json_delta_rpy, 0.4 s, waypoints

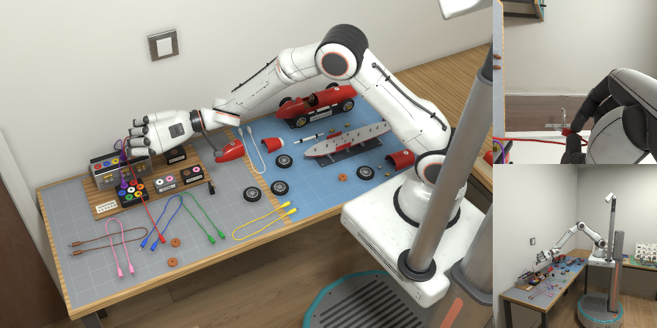R 659 570 215, 70 56 -44, -44 82 36, 0, tips 25 52 155, 26 78 157, 9 64 89, -14 61 79, -31 60 72. Base. Camera -427 862 1269, 58 -37 -73, -54 -84 -1

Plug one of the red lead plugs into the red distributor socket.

{"arm": {"position": {"x": 35.8, "y": 16.2, "z": -64.7}, "rotation": {"roll": -8.0, "pitch": -11.0, "yaw": -13.2}, "thumb": {"thumb_x": 0.9, "thumb_y": 9.4, "thumb_z": -4.5}, "index": {"index_x": 1.6, "index_y": -8.5, "index_z": -4.5}, "middle": {"middle_x": 0.0, "middle_y": 0.0, "middle_z": -0.1}, "ring": {"ring_x": -0.7, "ring_y": -0.1, "ring_z": 0.6}, "little": {"little_x": 0.2, "little_y": -0.1, "little_z": -0.3}}, "base": {"forward": -0.1, "left": 0.1, "turn_left": 0.0}}
